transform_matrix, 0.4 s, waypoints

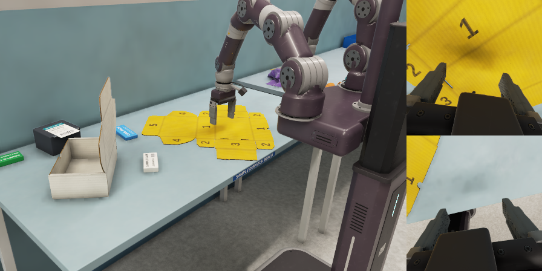R 324 -259 138, 0 0 -100, 0 -100 0, 94. L 478 57 57, 0 0 -100, 0 -100 0, 94. Base. Camera -444 1059 601, 65 -63 -42, -69 -73 3
right matrix: 1.000 0.000 -0.002 0.324 0.000 -1.000 0.001 -0.259 -0.002 -0.001 -1.000 0.138; gripper: 0.094
left matrix: 1.000 0.000 -0.003 0.478 0.000 -1.000 0.002 0.057 -0.003 -0.002 -1.000 0.057; gripper: 0.094
base: 0.000 0.000 0.000

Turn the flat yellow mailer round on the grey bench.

right matrix: 1.000 0.000 -0.002 0.324 0.000 -1.000 0.000 -0.259 -0.002 0.000 -1.000 0.124
left matrix: 1.000 0.000 -0.002 0.478 0.000 -1.000 0.000 0.057 -0.002 0.000 -1.000 0.043
